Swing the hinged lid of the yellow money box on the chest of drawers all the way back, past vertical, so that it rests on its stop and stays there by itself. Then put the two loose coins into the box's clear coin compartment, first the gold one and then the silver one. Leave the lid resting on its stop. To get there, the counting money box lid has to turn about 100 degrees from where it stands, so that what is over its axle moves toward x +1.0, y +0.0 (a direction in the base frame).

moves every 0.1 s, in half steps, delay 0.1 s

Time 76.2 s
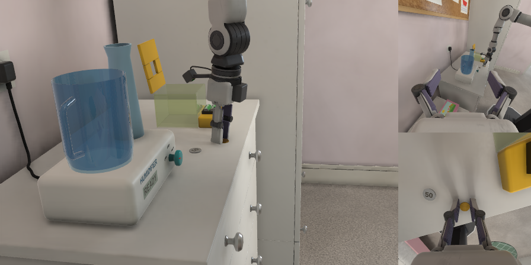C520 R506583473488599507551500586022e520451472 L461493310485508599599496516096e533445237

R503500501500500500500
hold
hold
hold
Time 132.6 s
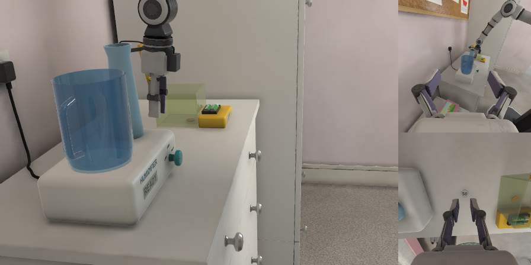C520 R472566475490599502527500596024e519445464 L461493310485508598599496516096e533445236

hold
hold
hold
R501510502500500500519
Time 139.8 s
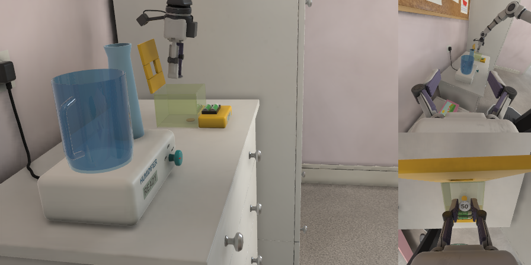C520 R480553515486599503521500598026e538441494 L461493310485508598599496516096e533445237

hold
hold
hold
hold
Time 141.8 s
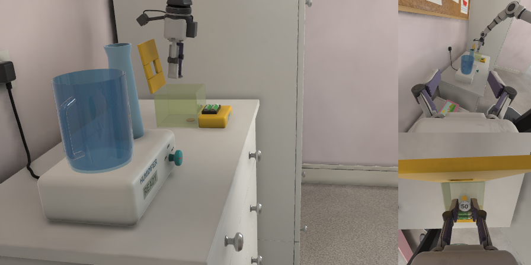C520 R480553515486599503521500598026e538441494 L461493310485508598599496516096e533445237

R503512501
R503530501
R503552501
R503568501
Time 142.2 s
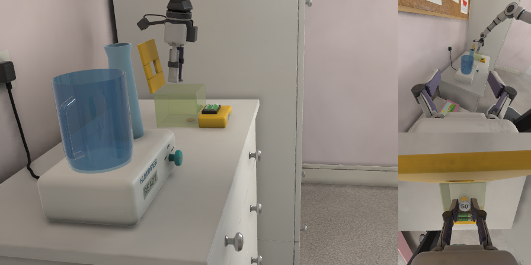C520 R480557515486599503521500598026e536443493 L461493310485508598599496516096e533445237

R503580501
R503582501
R503570501
R504558500
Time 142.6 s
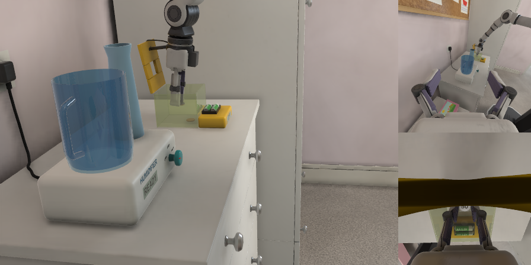C520 R480573516487599503521500598026e531455492 L461493310485508598599496516096e533445237

R504540500
R504528500
R502514499
R502504499502500499510
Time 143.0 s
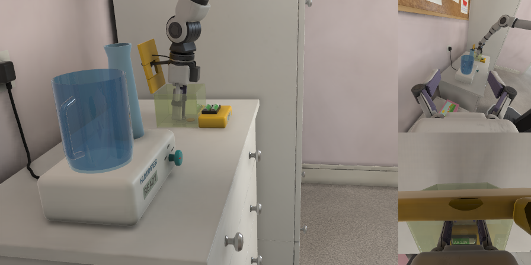C520 R481581516487599503521500598026e529463492 L461493310485508598599496516096e533446236

hold
hold
hold
hold
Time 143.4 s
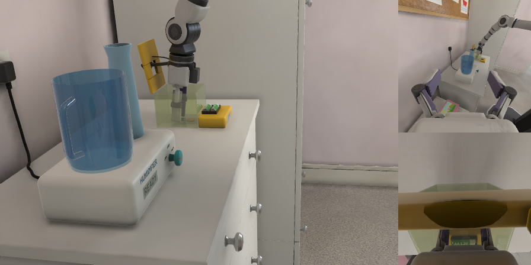C520 R480582515487599504521499598036e529464491 L461493310485508598599496516096e533445236

hold
hold
hold
hold
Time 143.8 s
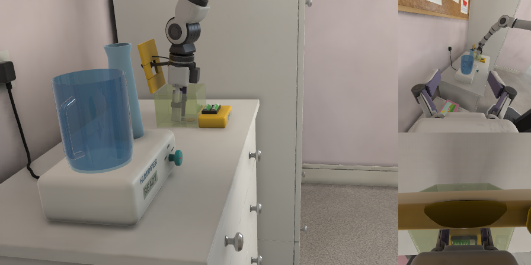C520 R480582515487599504521499598036e529464491 L461493310485508598599496516096e533445236

hold
hold
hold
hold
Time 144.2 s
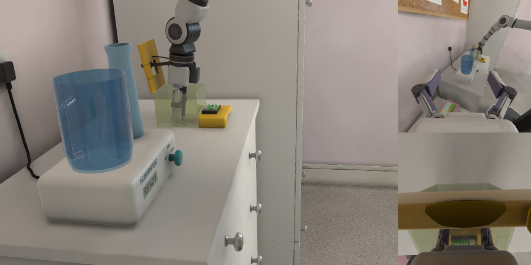C520 R480582515487599504521499598036e529464491 L461493310485508598599496516096e533445236

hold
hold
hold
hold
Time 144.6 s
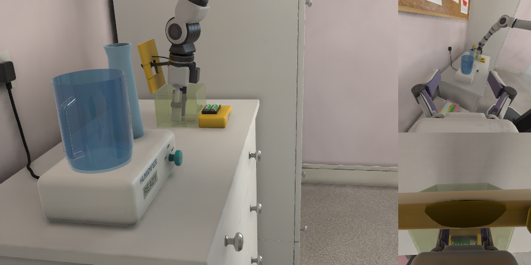C520 R480582515487599504521499598036e529464491 L461493310485508598599496516096e533445236

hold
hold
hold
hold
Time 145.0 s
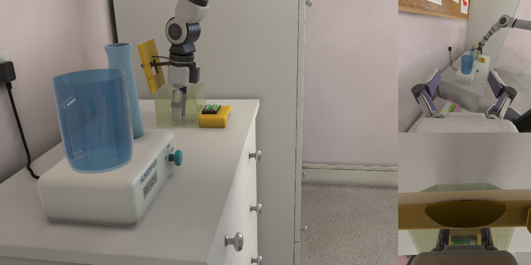C520 R480582515487599504521499598036e529464491 L461493310485508598599496516096e533445236

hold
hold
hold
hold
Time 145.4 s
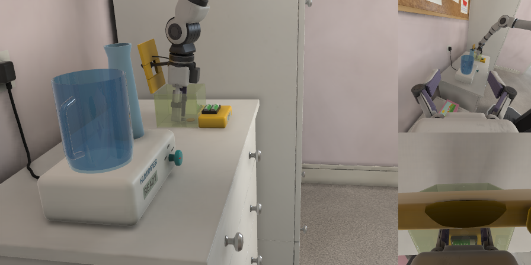C520 R480582515487599504521499598036e529464491 L461493310485508598599496516096e533445236

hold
R503486501
R503468501
R503446501
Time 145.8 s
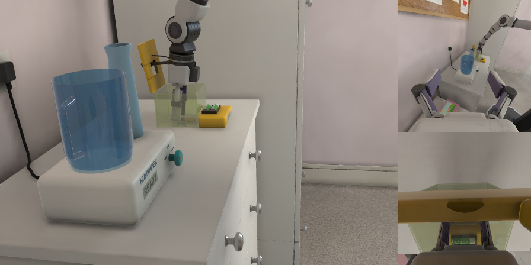C520 R480580515487599504521499598036e529463491 L461493310485508598599496516096e533445236

R503428501
R503410501
R504400500498502501508
R514396496500504504500
